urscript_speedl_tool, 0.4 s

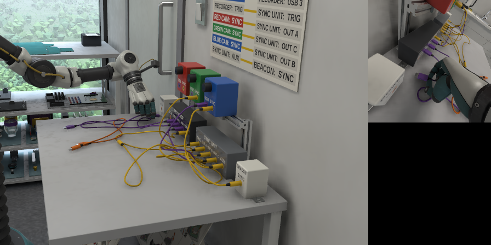R -106 479 1476, 18 98 8, 42 0 -91, 0, tips 17 37 106, 19 53 108, 6 45 64, -10 41 57, -22 41 51. Base. Camera 494, 1 31 95, 100 -3 0

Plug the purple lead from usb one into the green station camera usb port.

speedl(in_tool([-0.008, -0.001, -0.005, 0.00, 0.00, 0.00]), a=5)
rq_move(255)
set_thumb([0.001, 0.003, -0.001])
set_index([0.000, -0.004, -0.001])
set_middle([0.000, 0.000, 0.000])
set_ring([-0.001, 0.002, -0.001])
set_little([0.000, 0.000, 0.000])
set_base([0.000, 0.000, 0.000])
